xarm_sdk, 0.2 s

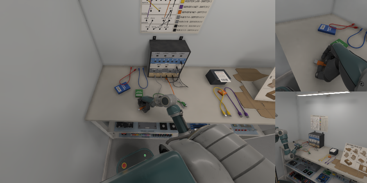R 384 -161 8, -9 48 -87, 98 18 0, 13, tips 17 27 106, 18 65 107, 6 44 74, -10 40 66, -21 39 60. Base. Camera 118 -31 633, 53 -21 -82, -37 -93 0
arm.set_servo_cartesian([384.1, -161.4, 8.3, -179.9, -29.4, 100.3])
arm.set_gripper_position(113)
arm.move_thumb(16.8, 26.7, 106.0)
arm.move_index(17.6, 65.5, 107.1)
arm.move_middle(5.9, 43.5, 73.5)
arm.move_ring(-10.0, 39.9, 65.9)
arm.move_little(-21.2, 38.8, 59.5)
base.move(0.0, 0.0, 0.0)

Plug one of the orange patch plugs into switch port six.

arm.set_servo_cartesian([383.8, -161.9, -0.1, -179.9, -29.4, 100.3])
arm.move_thumb(17.4, 27.0, 106.8)
arm.move_index(17.7, 67.2, 107.9)
arm.move_middle(5.9, 43.5, 74.5)
arm.move_ring(-10.1, 40.4, 66.3)
arm.move_little(-20.7, 39.4, 59.9)
base.move(0.1, 0.0, 0.0)
